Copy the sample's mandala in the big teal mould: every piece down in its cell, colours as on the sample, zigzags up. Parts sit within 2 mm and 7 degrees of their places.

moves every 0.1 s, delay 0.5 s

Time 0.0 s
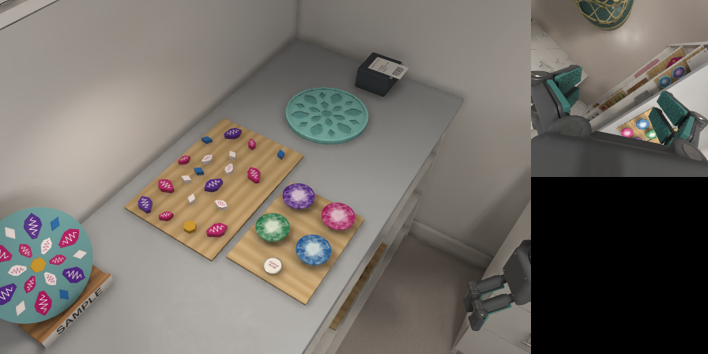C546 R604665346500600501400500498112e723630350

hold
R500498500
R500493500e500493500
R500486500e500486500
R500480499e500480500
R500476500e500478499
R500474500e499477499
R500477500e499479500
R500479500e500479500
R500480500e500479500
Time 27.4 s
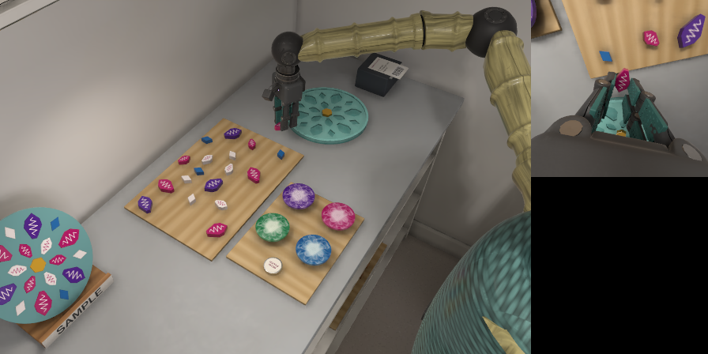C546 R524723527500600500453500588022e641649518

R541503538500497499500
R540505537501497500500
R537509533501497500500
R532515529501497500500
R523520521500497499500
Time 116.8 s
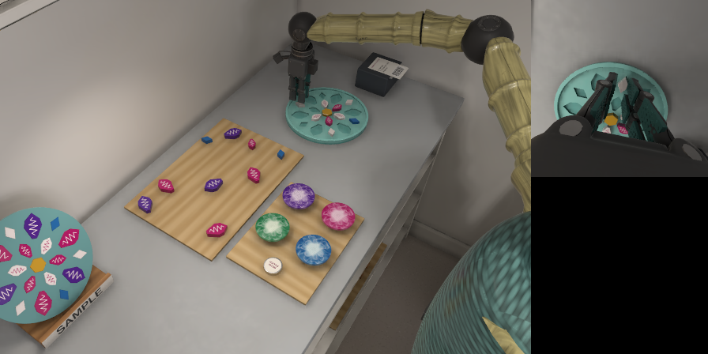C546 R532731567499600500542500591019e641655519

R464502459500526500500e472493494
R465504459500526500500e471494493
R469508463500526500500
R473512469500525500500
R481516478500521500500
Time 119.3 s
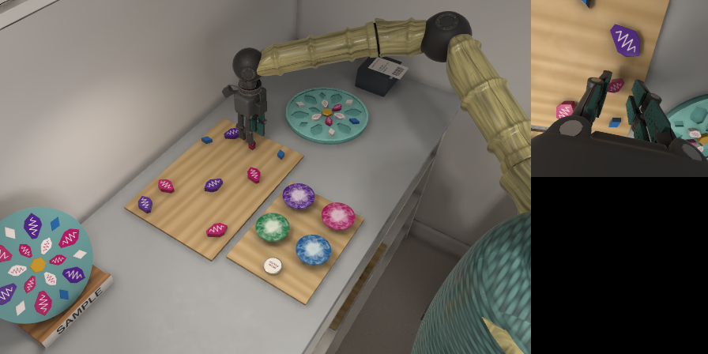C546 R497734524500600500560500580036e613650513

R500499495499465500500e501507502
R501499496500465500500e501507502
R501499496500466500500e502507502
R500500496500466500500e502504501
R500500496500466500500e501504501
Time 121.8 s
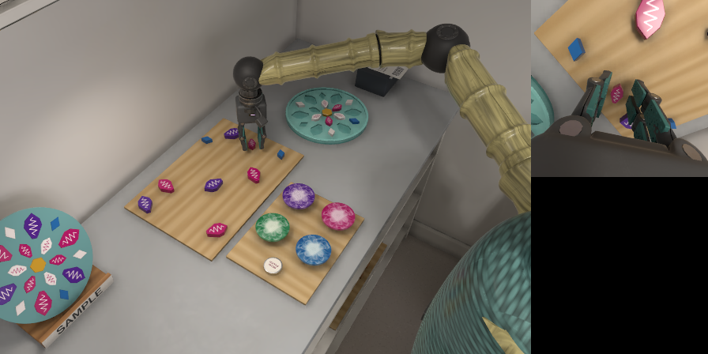C546 R497737518500600500401500484036e616659516

R500500500500500500464
hold
hold
hold
R500499499
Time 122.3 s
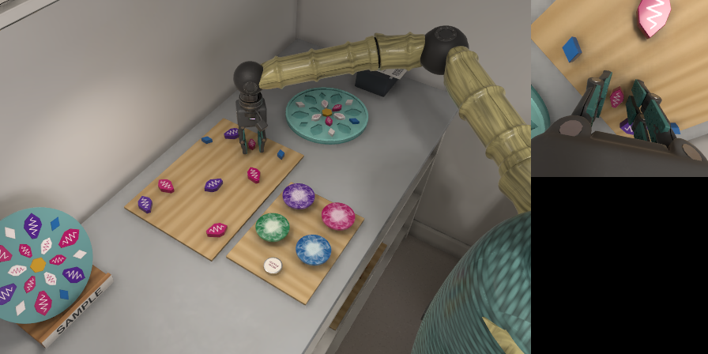C546 R497740518500600500401500485036e615660516

R500496499
R500491500
R500486500
R500483499
R499488499
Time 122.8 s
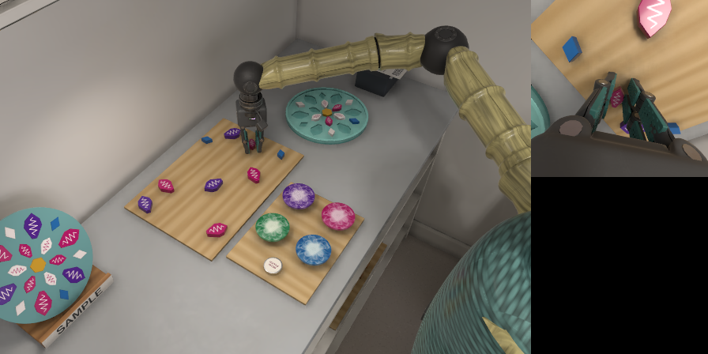C546 R497740518500600500401500485022e615660516

R499495500
hold
hold
hold
hold
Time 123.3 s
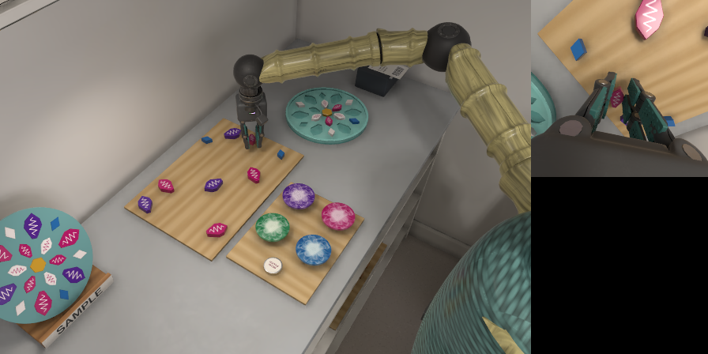C546 R497734518500600500401500485022e616658515

R501495500500507500500
R502490502500516500500
R507484507500525500500
R513481513500531500500e514493502
R522482522500534500500
R529487530500535499500
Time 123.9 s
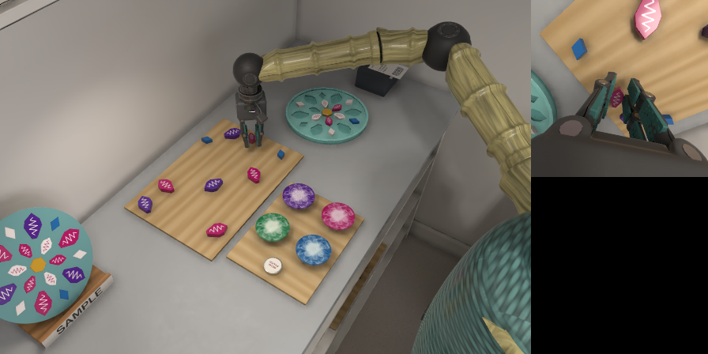C546 R497733518500600500401500488022e616657515

R532491534500535499500
R533494535500535499500
R534497535500535499500
R534498536501535500500
R534500536501535500500
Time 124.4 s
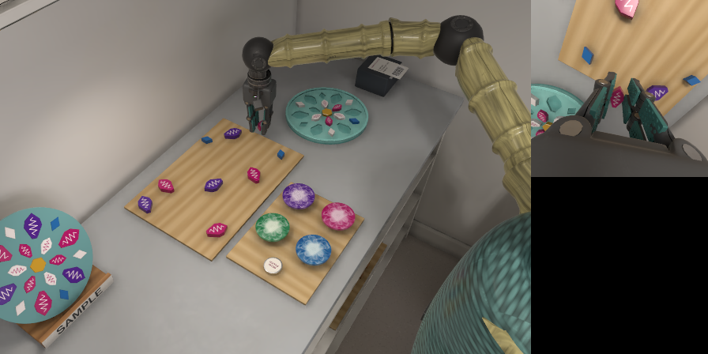C546 R505726525500600500407500537022e622654516

R534502535500534499500e525504502
R533505535500534499500e523506502
R532508534501535499500
R528513528501535499500
R522516522501534500500
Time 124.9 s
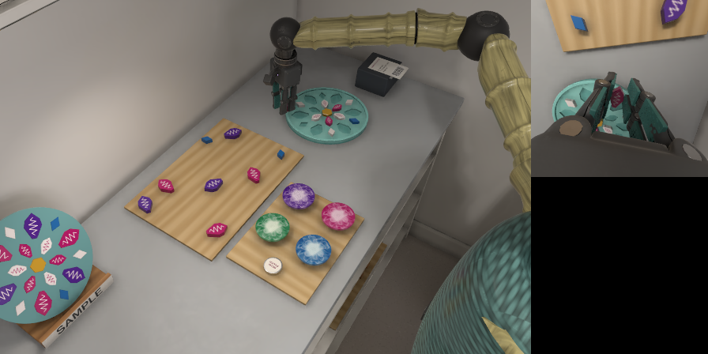C546 R524724547500600500456500590022e640652518

R513519514501529500500
R507519508500523499500
R503515503500514499500
R501509500501506500500
R500503499501502500500
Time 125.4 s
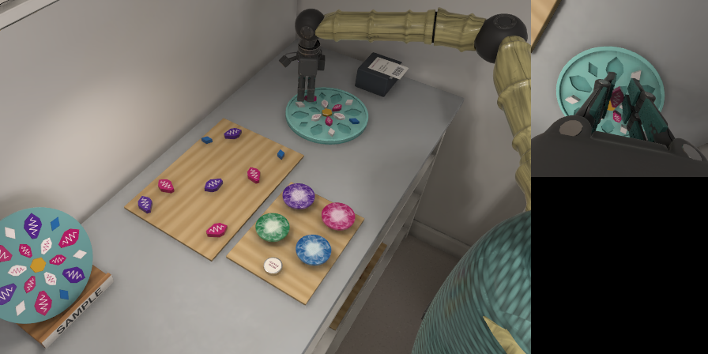C546 R540729564500600500519500598022e650655519

hold
hold
hold
R501504499
R502508498
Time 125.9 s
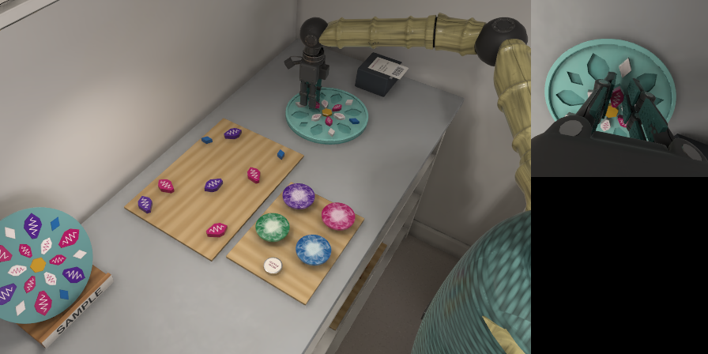C546 R542736566500600500541500591022e650657520

R501509499
R500507500
R500506499
R500505499
hold
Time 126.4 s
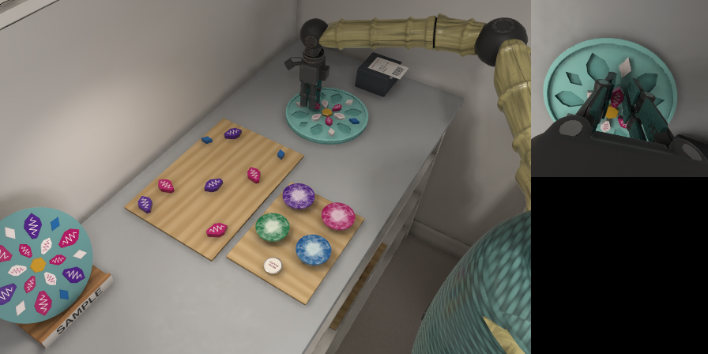C546 R542738566501600500541500591022e650657520

hold
R500501499500500500510
R500501499500500500506
hold
R500500500
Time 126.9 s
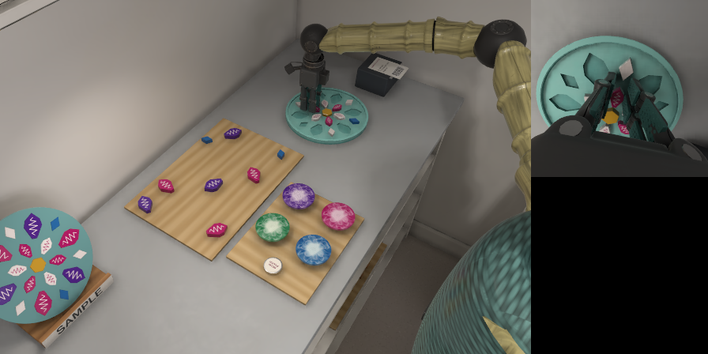C546 R542741566500600500541500591022e650658520

R500497500
R500494499
R500489499
R499484498
R497478494500496500500
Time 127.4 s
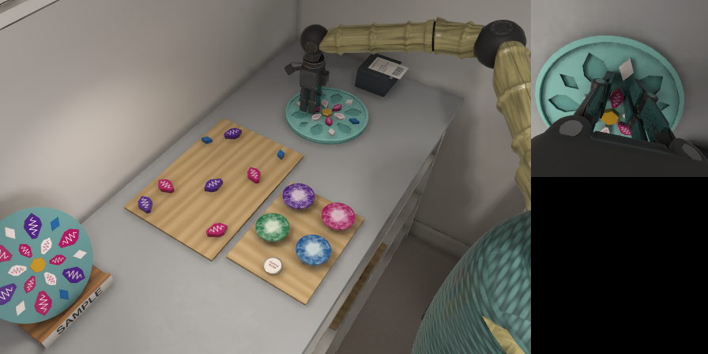C546 R542742566500600500541500591029e650659520

R494474488500490500500
R491474480500481500500
R487478472500472500500e500496499
R485482467500467500500
R484489464499466500500
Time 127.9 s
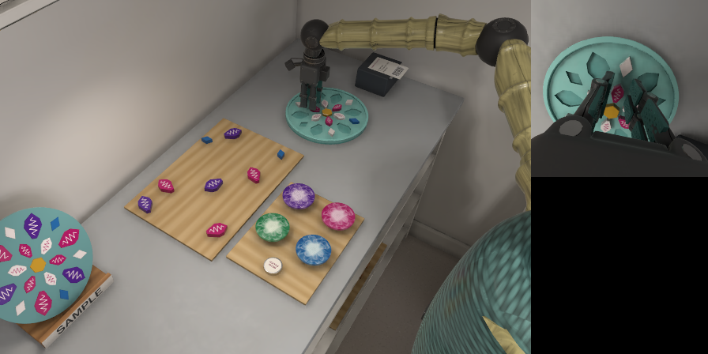C546 R542735565500600500539500592029e651656520

R483492463499466500500
R483496462499466500500
R483498462499466500500
R483500462499466500500
R483502462499466500500
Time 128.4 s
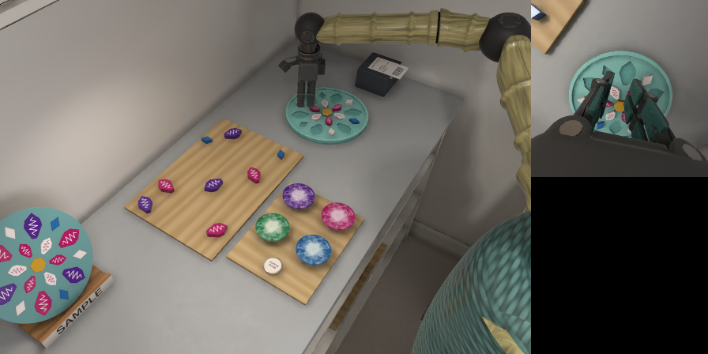C546 R536725552500600501496499600029e651653519

R484503463499466501500
R484505464499465501500
R486507467500465500500
R487509472500466500500e487507501
R490511477499466500500
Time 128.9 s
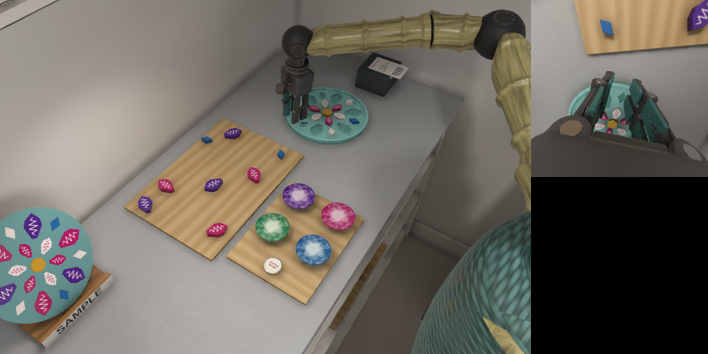C546 R527724532500600500437500578029e647651519

R494514484499469500500
R496514491499475501500
R498512495500482501500
R499509498500490500500
R500505500500496500500
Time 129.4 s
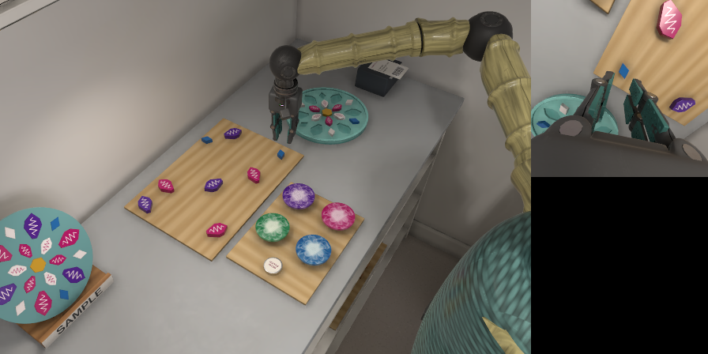C546 R520728515500600501403500524029e640652519

hold
hold
hold
R498505500
R498511500
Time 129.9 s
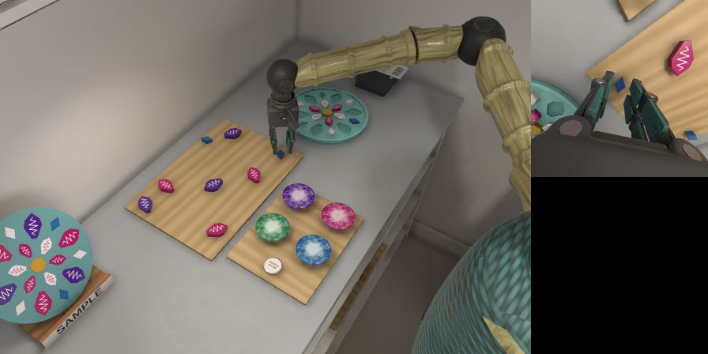C546 R519734511500600500401500488029e637656519

R499513500
R500511500
R500507500
R500504500
hold
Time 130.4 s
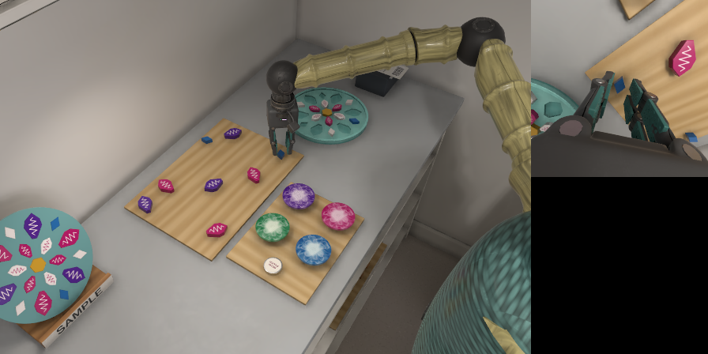C546 R518737511500600500401500488029e636657519

R500500499
R500500499500499500472
hold
R500499500500500500500
hold
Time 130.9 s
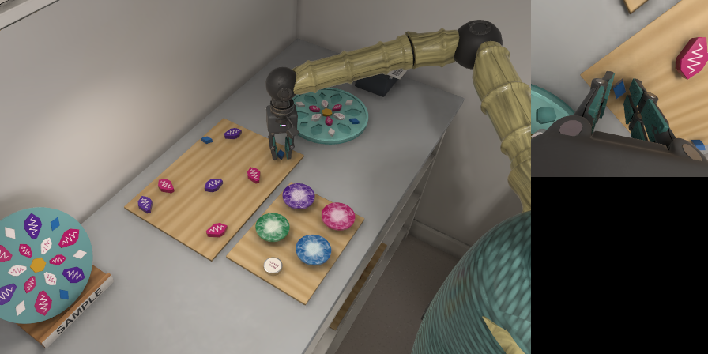C546 R518740512500600500401500488029e636658519

hold
R499496499
R499492499
R500486499
R500483499
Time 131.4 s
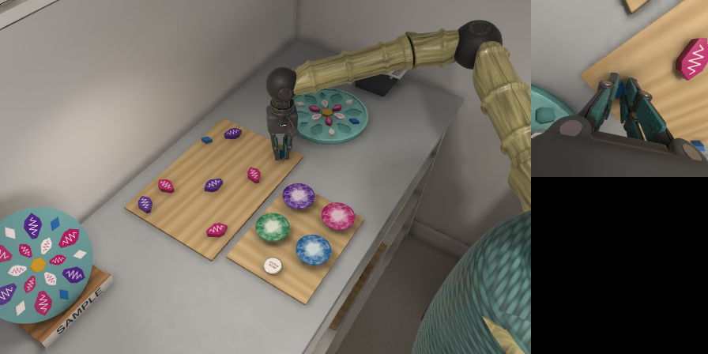C546 R518740512500600500401500488014e636658519

R500488500
hold
hold
hold
R500494500
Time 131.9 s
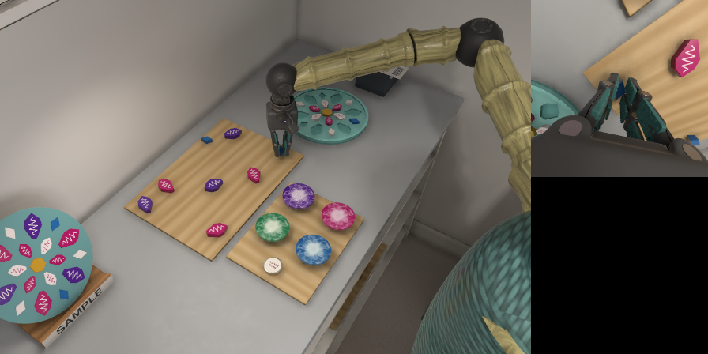C546 R518736511500600500401500488014e636657519

R502488503
R506482513
R512480523e515497500
R518483535500501500500e520501501
R522487544e523502501
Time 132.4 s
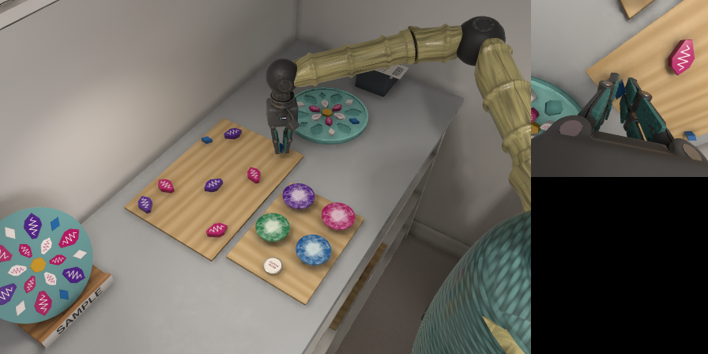C546 R518734512500600500401500488014e637656519

R524492548e521503501
R525497549
R525499550
R525499550501501500500
R525499550
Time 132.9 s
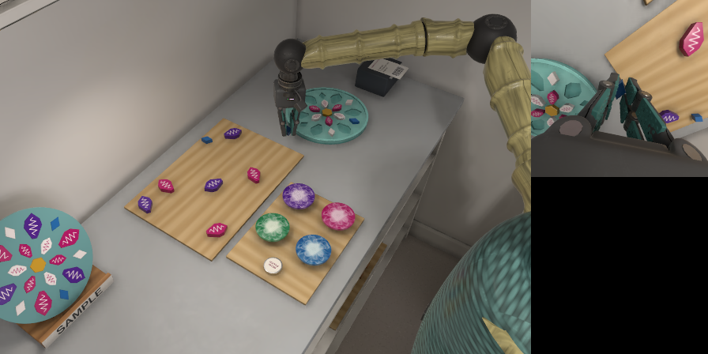C546 R524725524500600500401500488014e643654519

R525500550
R525503549
R524506548501501500500
R522511544
R519515538
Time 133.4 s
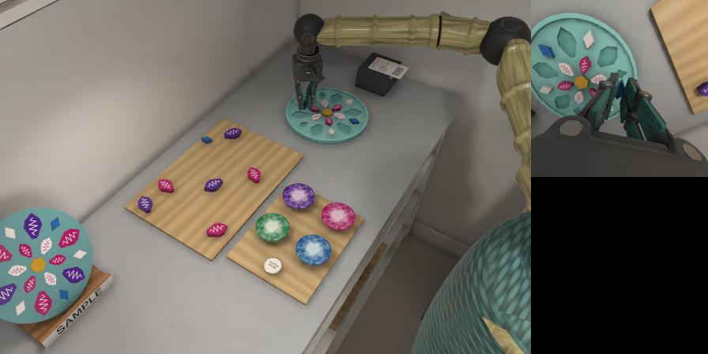C546 R539724554500600500401500489014e654657520

R513520526
R508522515
R503518506
R500511501e500508501
R499505499
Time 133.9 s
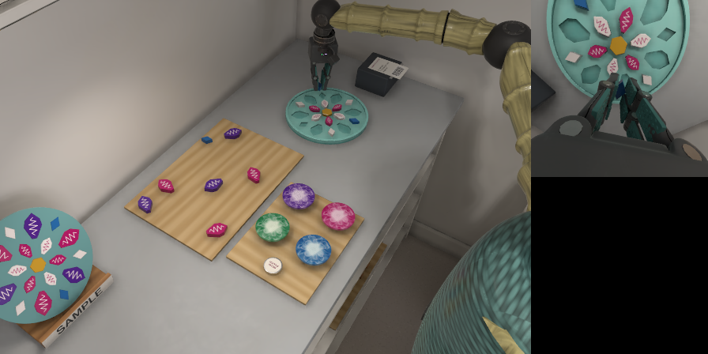C546 R551728579500600499400500490014e656660520

hold
hold
hold
R500503499500501500500
R501508499500502500500
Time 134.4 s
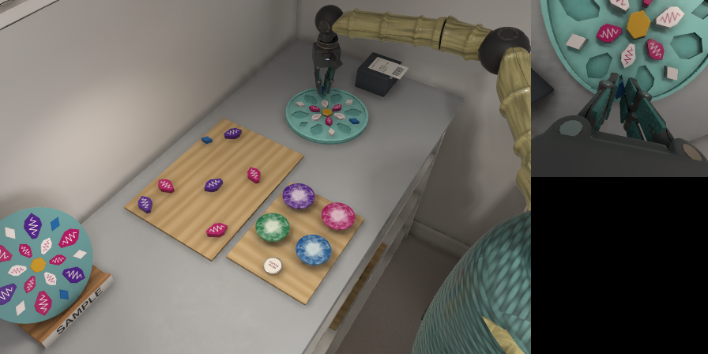C546 R553736583500600500400500490014e655664521

R501509499
R501507499
R500506499
R500505499
hold
hold
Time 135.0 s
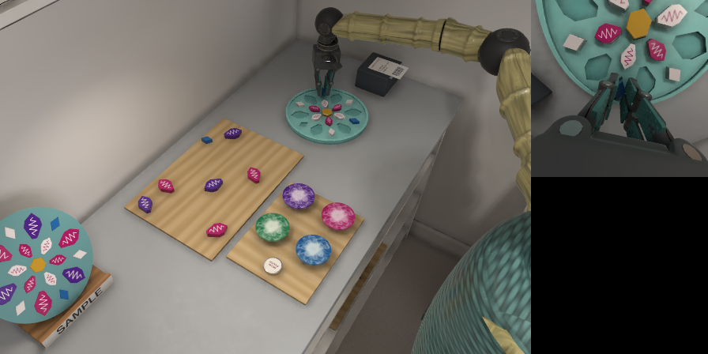C546 R553738583500600500400500492014e655665521

R500501500500500500510
R500501500500500500505
hold
hold
R499497499
